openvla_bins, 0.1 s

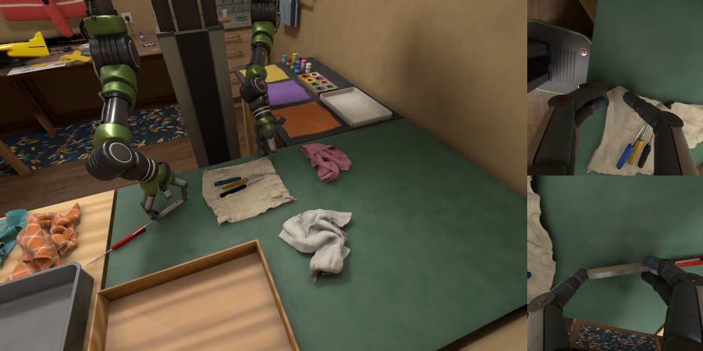R -280 91 719, 3 71 70, -73 50 -47, 76, tips 0 -47 145, 12 48 146, -12 45 147. L 14 -83 907, 7 77 63, 48 53 -70, 22, tips 0 20 145, 12 -19 146, -12 -19 146. Base. Camera 600, -4 -71 -70

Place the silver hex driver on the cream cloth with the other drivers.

128 128 128 128 128 128 125 128 128 128 128 128 128 128 128 128 128 126 124 130 129 130 45 128 128 128 128 128 128 128 128 128 128 128 128
